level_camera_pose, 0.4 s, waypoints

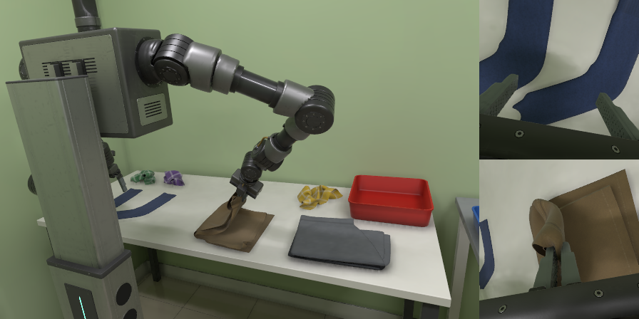R -33 513 1160, -24 79 57, 79 50 -36, 7. L -607 522 1385, 11 97 23, 91 0 -40, 110. Base. Camera 636, -2 30 95, 100 8 0
R492628540476579557579550464007 L348630596511597523591500460110 B500500500

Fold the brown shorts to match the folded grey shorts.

R506641534467572562573561468004 L348631596
